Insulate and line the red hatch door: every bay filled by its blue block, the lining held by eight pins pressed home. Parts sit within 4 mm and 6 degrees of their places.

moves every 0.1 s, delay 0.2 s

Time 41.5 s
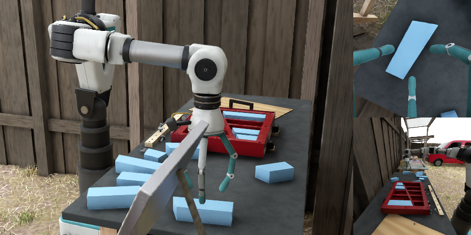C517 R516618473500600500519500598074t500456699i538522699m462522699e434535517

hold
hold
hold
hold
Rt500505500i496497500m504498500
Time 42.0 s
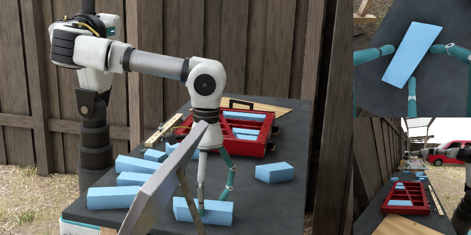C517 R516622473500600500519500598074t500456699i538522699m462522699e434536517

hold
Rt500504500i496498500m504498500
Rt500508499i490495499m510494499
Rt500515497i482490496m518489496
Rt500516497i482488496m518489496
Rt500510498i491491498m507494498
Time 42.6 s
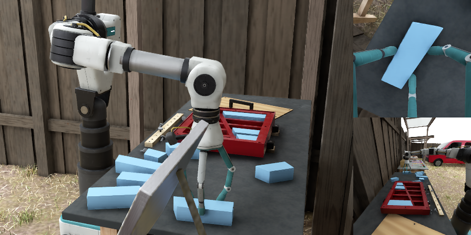C517 R516622473500600500519500598058t500463699i529519699m472518699e434536517

Rt500506499i500494500m500495500
R499493502t500504499i503495500m497497500
R499484502t500503500i504496500m495498500
R500471505t500503500i504498500m495499500e501489501
R501459509t500502500i504499500e501485501
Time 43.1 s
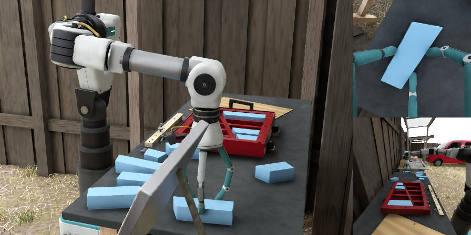C517 R516621473500600500519500598058t500461699i529517699m472518699e434536517

R504454516499501501500t500502500i504500501m496500501e501483502
R507455524i504500501m496500501e501485502
R509462534t500501500i503500500e500486502
R512471543i502500500e499488502
R515480553499501500500i501500500
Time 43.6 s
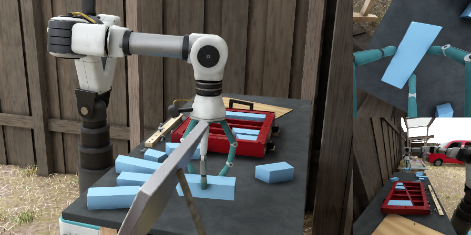C517 R518604481500600499520501598063t500461699i533519699m468519699e432529517

R519488565499502500500t500504500i498498500m501498500
R522494574t500505499i496497499m503497499
R525497581499502501500
R525498585499502501500i498496499
R525499587499502501500t500504500i499497500m501498500
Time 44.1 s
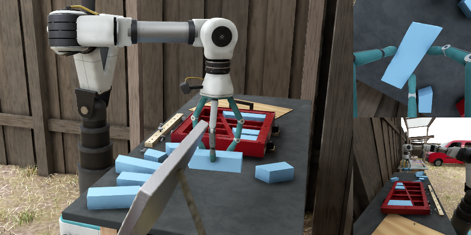C517 R526600504499600497521503598061t500462699i531519699m469518699e434526518

R526499588499502500500t500503500i500498500m500499500
R525499587500502500500i500499500m499499500
R526498587500502500500t500502500i500499500
R526498587500502500500
R526499588499502500500m500499500
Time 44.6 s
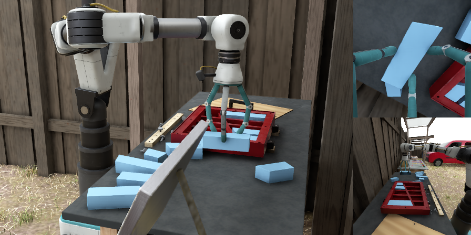C517 R536600538499600495524505597062t500461699i532519699m468519699e447525522

R525499588499502500500
R525499587499502500500i501499500
R525499587499502500500
R526499587499502500500m499500500
R526499587499502500500
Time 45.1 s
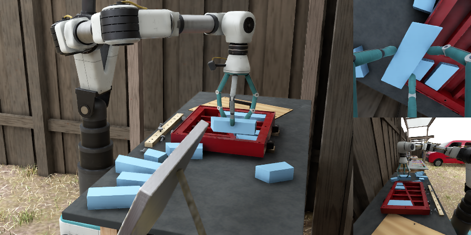C517 R548600576498600493527507596063t500461700i532519699m468519699e467524535

R526498587499502500500i500499500e548470559
R525499587499502500500m500499500e545469563
R524500583499502500500e540477564
R522504577
R519509562
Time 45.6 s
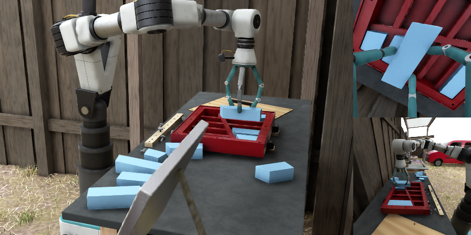C517 R557600607497600492530509595063t500461700i532519699m468519699e487517558

R513514545
R507513528
hold
R501503506500500499500
hold
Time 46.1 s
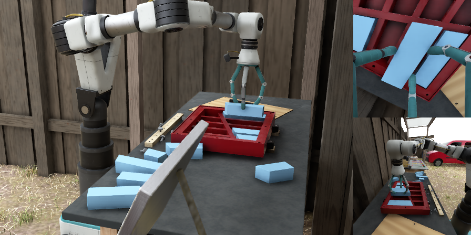C517 R562605625497600492530509595063t500461700i532519699m468519699e495520572

hold
hold
R499501501501500500500
R499504500502500500500
R499509500
R499512500
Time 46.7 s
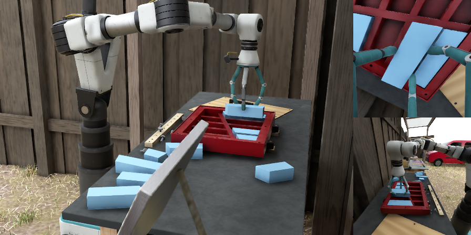C517 R563606625497600493530508595063t500461700i532519699m468519699e495520571

R501513501
R503511500
R503510500e503504504
R502509501e502503503
R501507503e503504504
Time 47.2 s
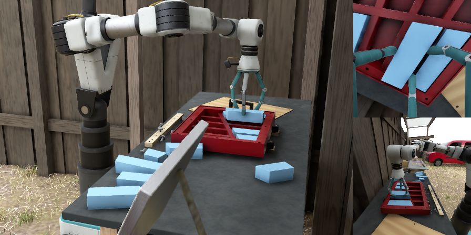C517 R563611625497600494530507595063t500461700i532519699m468519699e496523571

R501504505
R499504503501500499500
R498506501503500498500
R497510498506500498500
R497513496507500498500i499499500m501499500
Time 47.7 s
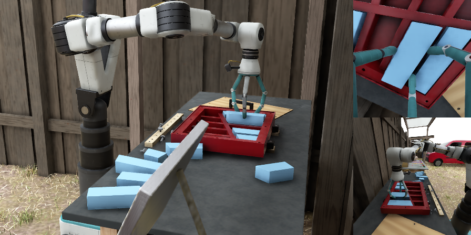C517 R564614625498600495530505595063t500461700i532519699m468519699e496524571

R497511497506500498500
hold
Rm500499500
Ri500499500
hold
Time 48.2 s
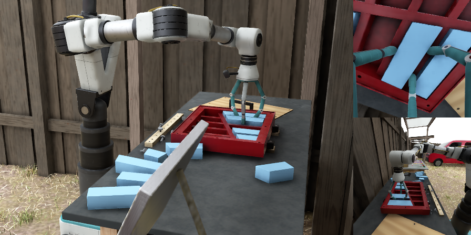C517 R563617625500600501530499595062t500461700i532519699m468519699e494527565

hold
Rt500501500
Rt500499500i499500500m500499500
Ri501501500m499501500
Rt500498500i502501500m498501500
Rt500498500i503501500m497502500
Rt500498500i503501500m497502500
Rm497501500
Ri502501500
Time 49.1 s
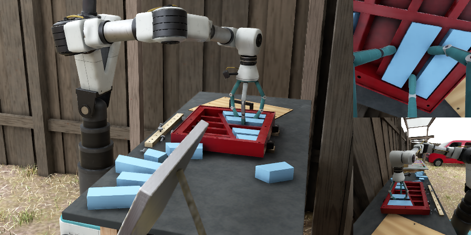C517 R563618625500600502530498595069t500458700i534520699m465521699e494527565

hold
Ri501500500
R498495500
R496487496
R489480487
R479477474500499500500e480484472
R467480459500498500500
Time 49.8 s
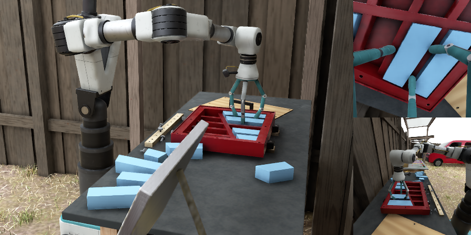C517 R561614622500600502530498595071t500458700i536521699m464521699e492526564

R457485445500496500500
R451490437500495501500
R448493433500494501500e444496442
R446495432499494501500
R446495431499493500500
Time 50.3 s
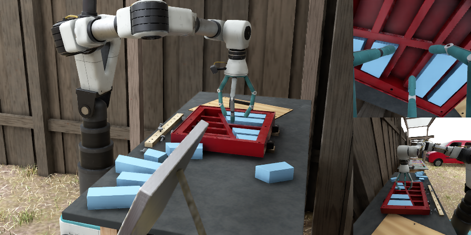C517 R546609602500600502526498597071t500458700i536521699m464521699e476522543

R445497431499493501500
R446497431499493501500
R446496432499493501500
R446495432499493500500
R446495431499493500500
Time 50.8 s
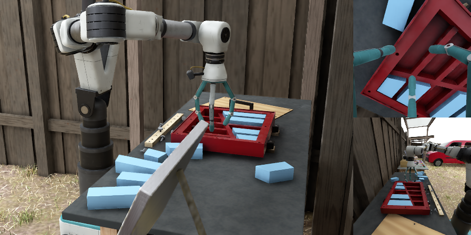C517 R525608573500600501516499599071t500458700i536521699m464521699e448524523

R446496431499493501500
R446496431499493501500
R446496432499493501500
R446496431499493501500
R446496431499493501500
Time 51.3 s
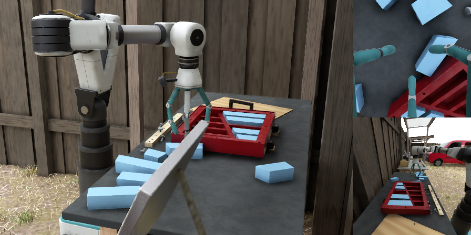C517 R504607545500600501506499600071t500458700i536521699m464521699e417531514

R446496431499493500500
R445496431499493500500
R445496431499493500500
R446496431499494501500
R448498434499495501500e459516511
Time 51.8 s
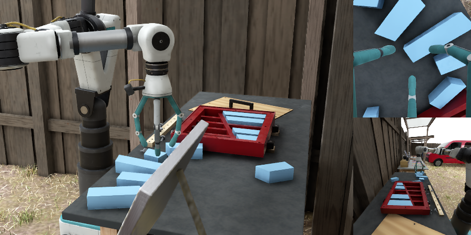C517 R483605516501600501496499600071t500458700i536521699m464521699e390538515

R452500439499496501500e466516511
R459503450
R470507463
R481507478
R490506490
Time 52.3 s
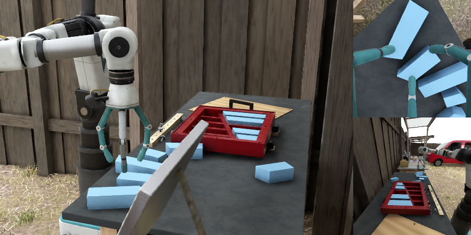C517 R465606493500600501491499600071t500458700i536521699m464521699e377544519

hold
R498500500
hold
hold
R499507501t500498500i502501500m498501500
R498516501
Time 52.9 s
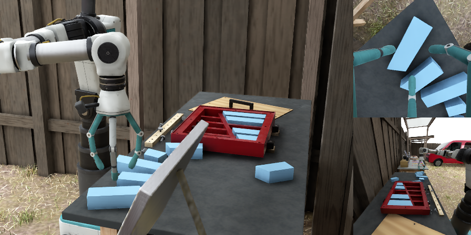C517 R462608490500600500491500600071t500458700i536521699m464521699e375544519

R498526501499499500500
R498531501
R498529501
R498524501
R499514501
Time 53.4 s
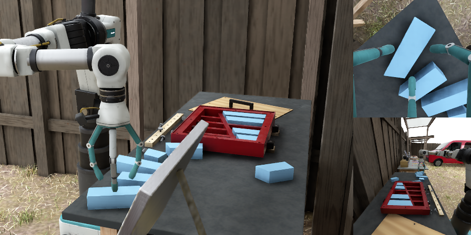C517 R462619489499600499490501600075t500456700i538522699m462522699e374545519

hold
R500501501
hold
hold
hold
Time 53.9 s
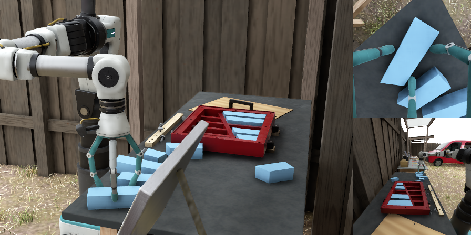C517 R462622489500600499490501600075t500456700i538522699m462522699e374545519

Rt500505500i496498500m504498500
hold
Rt500504500i496498500m504498500
Rt500507499i491495499m509495499
Rt500514497i483490496m517490496
Rt500515497i483489496m518489496
R499493502t500510498i493494499m509492498
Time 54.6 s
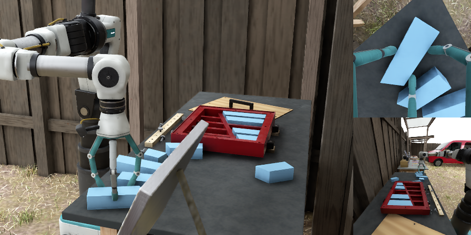C517 R462622489500600499490501600061t500462699i531518699m469519699e374545519

R500484502t500506499i500496500m501494500
R501471504t500504499i503497500m497495500
R504460507500501500500t500503499i504497500m496496500
R507455514500502500500t500503500i505499500m496498500
R511457521500503500500t500502501m496499501
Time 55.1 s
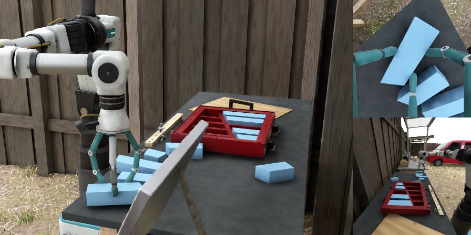C517 R462615490500600499491501600058t500462699i529518698m471518699e374544519

R516463529500503500500i504500501m496500501
R520471536499504500500t500502500i502500501m498500501
R525480544499505500500i501501501m499500500
R531488553499506501500t500501500i501500500
R536494563499507501500m499500500
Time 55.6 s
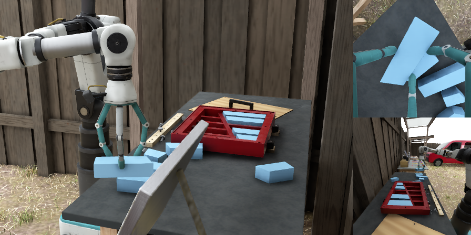C517 R468602499500600498495502600062t500461700i532519699m468519700e379542518

R542497571499507501500i502499500
R544498577499508500500i502500500
R546498579499509500500
R546499581499509500500
R547499581499509500500e570476498
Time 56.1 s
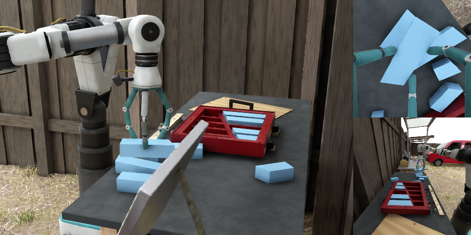C517 R485600528499600496506504600064t500461700i533520699m468519700e397539514

R547499581499509500500m499500500e575472504
R546498580498509499500
R545499581498509500500
R546499581499509499500m499500500
R546499581499509499500e582485529
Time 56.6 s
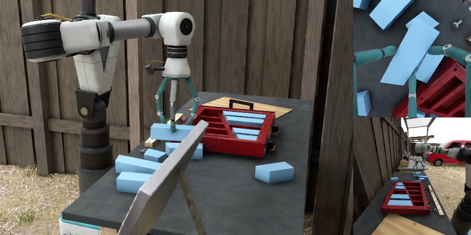C517 R502600557498600494517507598064t500461700i533520699m468519700e429530516

R546499581499509499500e581487536
R544501578499507500500e577489541
R541504573499506500500e568495541
R534509560e554499537
R524513544500502499500
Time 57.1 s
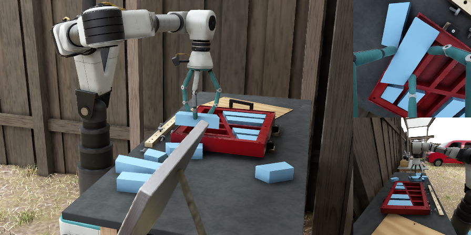C517 R521601588497600492528509595064t500461700i533520699m467520700e462524531

R514513527
hold
R502504506
hold
hold
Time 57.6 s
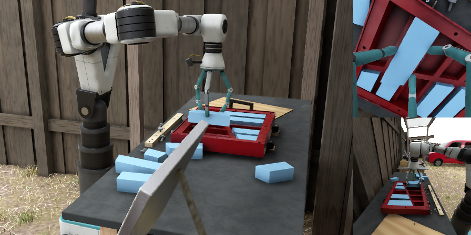C517 R529605602497600491531509595064t500461700i533520699m467520700e472525538

hold
R500501500501499500500
R500504499
R500509499
R499512500
R497513502
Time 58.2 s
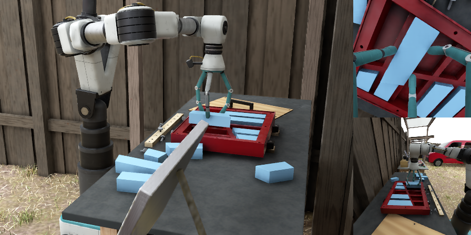C517 R529606602497600492530508595064t500461700i533520699m467520700e472526538

R495511503
R496510503
R498509503
R499507504
R500504504
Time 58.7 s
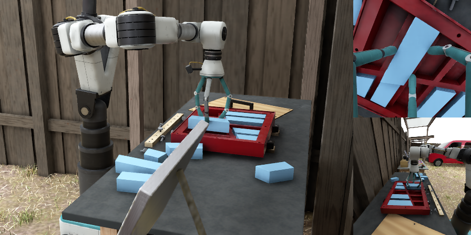C517 R528611602497600493530508595064t500461700i533520699m467520700e472529538

R500504503502500499500
R500507500504500499500
R499512497506500498500
R498516495507500497500i500499500m500499500
R498513497506500498500t500502499i499499500m501499500
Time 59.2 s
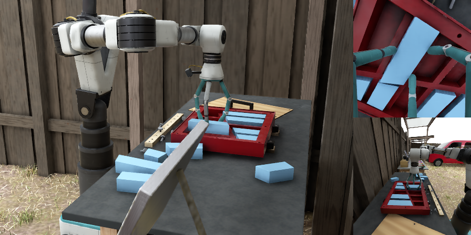C517 R528614603498600495530506595064t500461700i533520699m467520700e471532536

Rt500503499i498498500m502498500
hold
Ri498498500
Ri499499500
Rm500499500
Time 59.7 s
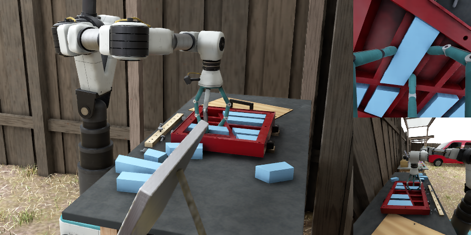C517 R528618602500600501530499595063t500461699i532519699m468519700e468535533

Rt500501500
Rt500499500i500499500m501500500
Ri501500500m499500500
Rt500498500i502501500m498501500
Rt500498500i503502500m497501500
Rt500498500m497501500
Ri502501500m497501500
Rm498501500
hold
Ri501500500
R499495499
R497488496
R493482489e487488492
R487480480e478489486
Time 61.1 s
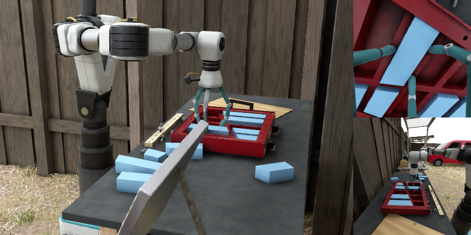C517 R528617601499600501530499595071t500458699i536521699m464521699e467534533

R479482467499499500500e465491478
R471486452i500495500m501495500e451497471
R464489438499498500500m505489499e437501466
R458493427i500499500m507479499e427504466
R456496426500498500500m501497500
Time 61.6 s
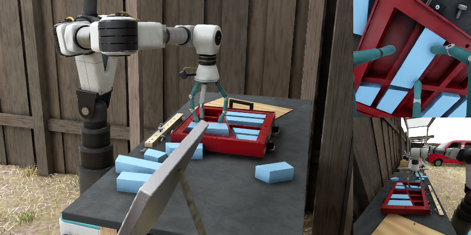C517 R522611591500600501529499596075t500458699i537521699m461527700e453531524

R455497426499497500500
R454497426
R454497426499497501500m500501500
R455498425499497501500
R455498425
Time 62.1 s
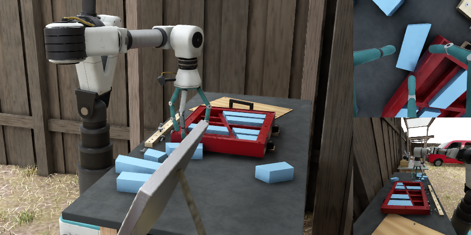C517 R503610557500600501525499597071t500458699i537521699m464520700e421535514

R454498425498497500500
R454498424
R455499428499498500500
R459501433499498501500
R466504445
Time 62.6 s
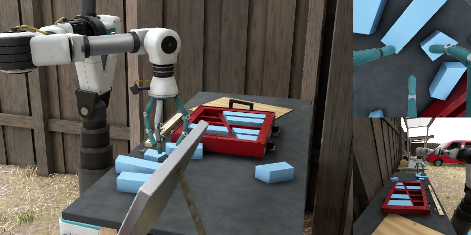C517 R487610529501600501522499598071t500458699i537521699m464521700e394540514

R475508459
R484509475
R491506488
hold
hold
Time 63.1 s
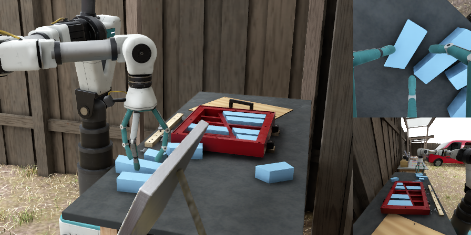C517 R475613510500600501521500598071t500458699i537521699m464521700e384542516

R500499501
hold
R500500501t500498500i501501500m498501500
R500509502
R500518502
R500524502
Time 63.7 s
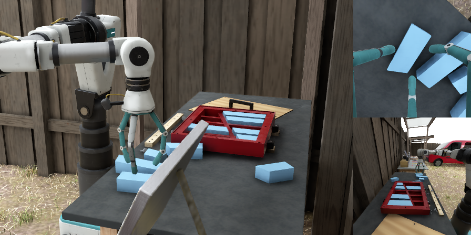C517 R475614509500600500521500598073t500457699i537521699m463522700e383542516

R500523502
R500516502
hold
hold
hold
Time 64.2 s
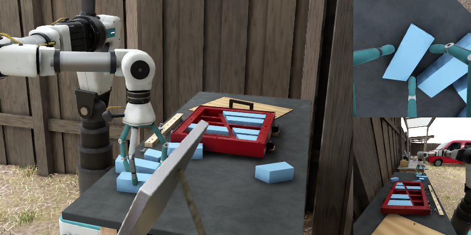C517 R475622510499600500521500598074t500456699i538521699m462522700e384543516

hold
Rt500503500i498499500m502499500
Rt500505500i496498500m504497500
Ri496498500m504497500
Rt500508499i489494498m511494498
Rt500517497i478488495m521488495
Rt500515497i483490496m517489496
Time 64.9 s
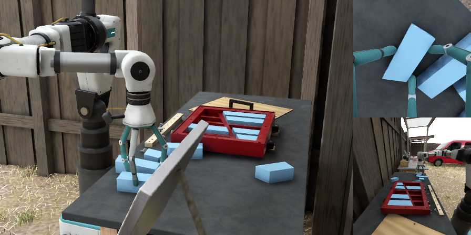C517 R475622510500600500521500598065t500461699i534520699m466519700e384543516

R499497501t500512498i494494499m510490498
R499489501t500509499i503497501m503491499
R500479502t500507499i506498501m500492499
R502467505t500505500i506498501m499493500
R504459510500501500500t500504500i505499501m499495500
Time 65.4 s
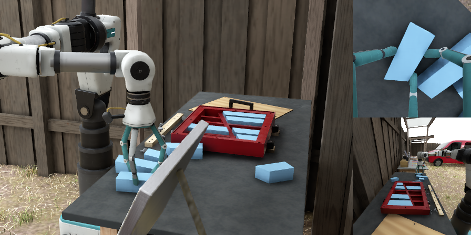C517 R475621509500600500521500598055t500462699i525517699m472519699e384543516

R507457516m499497500
R510460522499501500500t500504499i503500500m499498500
R513467529
R517474535499501501500t500503500i503500500m499498500
R522482544499501501500
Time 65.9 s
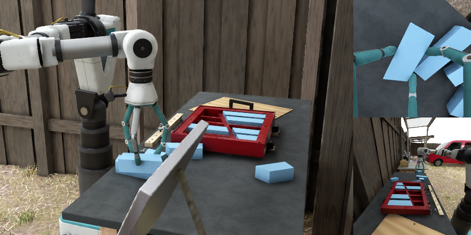C517 R478606514500600499522501598059t500462699i529518699m470519699e387541516

R526489552499502501500
R531494562m499498500e543492494
R535497571499502500500e553490496
R538497576499502500500e561489498
R539498580498502500500e570490502
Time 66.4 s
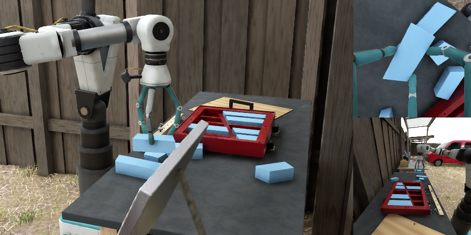C517 R489601536499600497524503597061t500461700i530518699m469519699e403538513

R539499581499502500500e574489507
R539499581499502500500m499499500e578489513
R539499581499502500500e581489520
R539499581499503500500e581489526
R540499580499503500500
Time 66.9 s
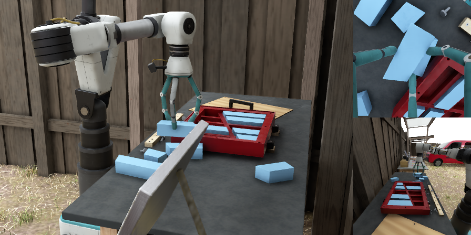C517 R504600564498600495526505596061t500462700i530518699m469519699e434533517

R540499580499502500500i501500500
R539499580499502500500
R538500580499502500500
R535503574499502500500e563495551
R531506566e552499547
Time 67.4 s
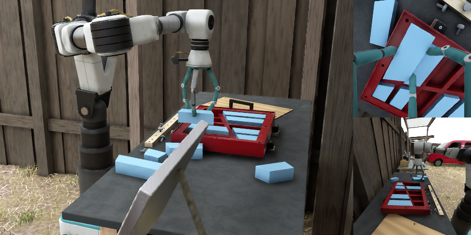C517 R520600596497600493530508595061t500462700i530519699m468520699e467530533

R523511549
R515514533
R508511518
hold
hold
